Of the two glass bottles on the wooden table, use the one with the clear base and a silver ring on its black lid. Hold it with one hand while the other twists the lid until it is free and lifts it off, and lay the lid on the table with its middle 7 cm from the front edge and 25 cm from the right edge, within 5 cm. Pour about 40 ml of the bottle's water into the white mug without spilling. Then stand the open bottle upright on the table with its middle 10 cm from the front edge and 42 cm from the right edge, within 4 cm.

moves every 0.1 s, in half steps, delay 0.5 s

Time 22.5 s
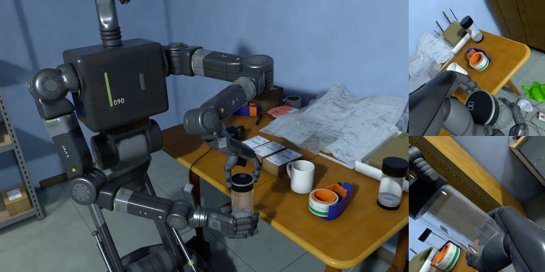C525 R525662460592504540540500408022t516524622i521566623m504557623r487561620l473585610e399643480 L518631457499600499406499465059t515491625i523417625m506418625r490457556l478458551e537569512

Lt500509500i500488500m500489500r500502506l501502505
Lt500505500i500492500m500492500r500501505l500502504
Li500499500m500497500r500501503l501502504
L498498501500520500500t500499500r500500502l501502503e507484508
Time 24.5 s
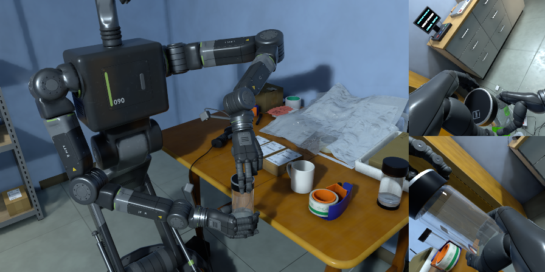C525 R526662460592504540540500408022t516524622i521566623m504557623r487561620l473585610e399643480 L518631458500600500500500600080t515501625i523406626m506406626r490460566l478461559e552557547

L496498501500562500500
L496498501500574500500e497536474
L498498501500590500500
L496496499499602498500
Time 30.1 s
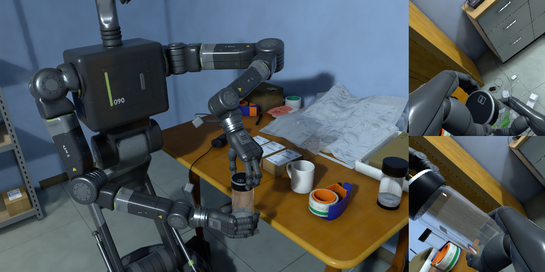C525 R526662460592504540540500408023t515524622i520567623m505556623r488561620l473585610e399643481 L518630457497600499437499578057t515491625i524419625m506418625r490457556l478458551e551563541

L496492501504418501500e457448441
L496488501
L497488503503490501500
Rt504530491m500493497
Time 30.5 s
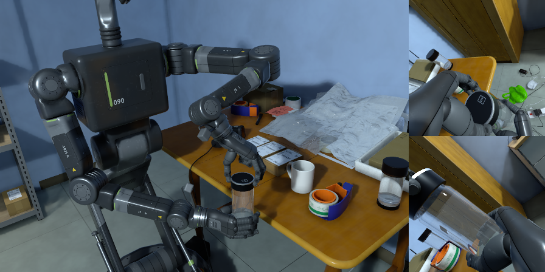C525 R526662460592504540540500408023t515524622i520567623m505556623r488561620l473585610e399643481 L518630457497600498401497511057t516491625i524419625m506418625r490457556l478458551e544565523

hold
hold
hold
hold
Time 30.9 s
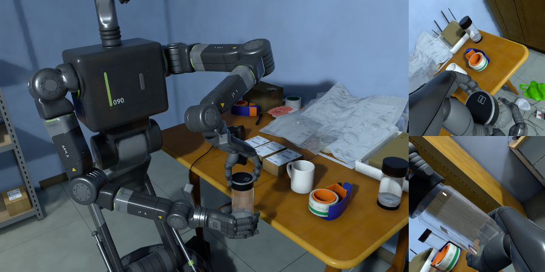C525 R525662460592504540540500408023t515524622i520567623m504556623r488561620l473585610e399642481 L518629457498600498406497466057t516491625i524419625m506418625r490457556l478458551e536558511

hold
L496498501
hold
hold
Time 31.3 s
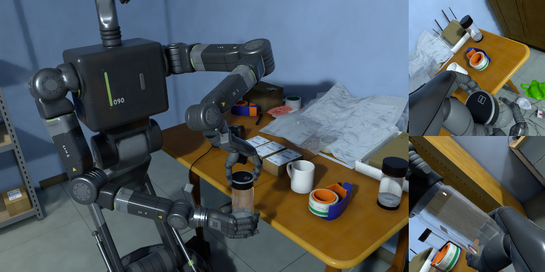C525 R526662460592504540540500408023t515524622i520567623m504556623r488560620l473585610e399642481 L518629457497600499406497465057t516491625i524419625m506418625r490457556l478458551e536557511

L496492501e501488502
L496484501e496478499
L499472503t502459490e497464503
L499464503500504500500e498464505
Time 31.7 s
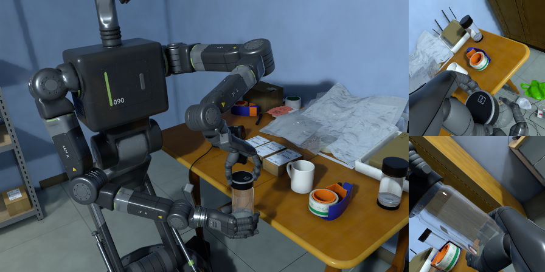C525 R526662460592504540540500408023t515524622i520567623m504556623r488560620l473585610e399642481 L518629457497600499406497465057t516491625i524419625m506418625r490457556l478458551e536557511

L504464505500510500500
L509472507499516498500
L517488513499524498500
L521500516500532500500
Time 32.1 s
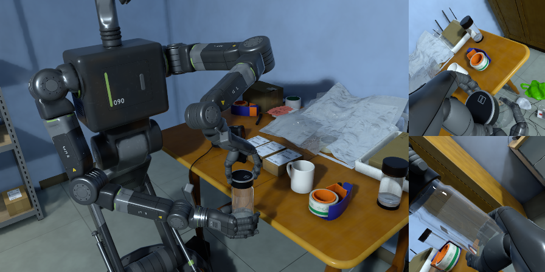C525 R526662460592504540540500408023t515524622i520567623m504556623r488561620l473585610e399643481 L518627457497600499406497465057t516491625i524419625m506418625r490457556l478458551e536555511

L525508516500536500500
L525512516499538498500
L526514518499540498500
Rt502530491i500489497m500494498 L524512519499540498500
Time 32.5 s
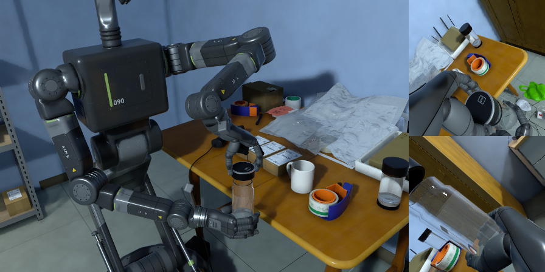C525 R526662460592504540540500408023t516524622i520567623m504556623r488560620l473585610e399643481 L520621458498600499404497473057t516491625i524419625m506418625r490457556l478458551e536550513

L524512519499538498500
L523512517499538498500
L525514516500538500500
L523514517502540499500
